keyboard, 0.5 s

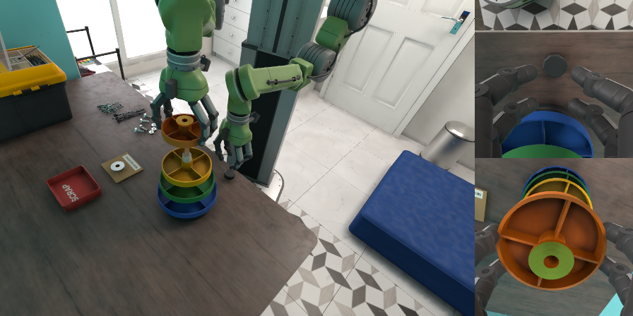R -73 365 458, 0 100 0, 92 0 -40, 91, tips 19 -56 148, 18 51 147, -18 51 147, -18 -54 147. L 49 542 551, 0 100 1, 70 1 -72, 30, tips 18 23 147, 18 -23 147, -18 -24 147, -18 23 147. Base. Camera 632, 9 69 71, 99 -12 0

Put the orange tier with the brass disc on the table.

R> a45 f15 w60 i3 l1 x15 L> x1
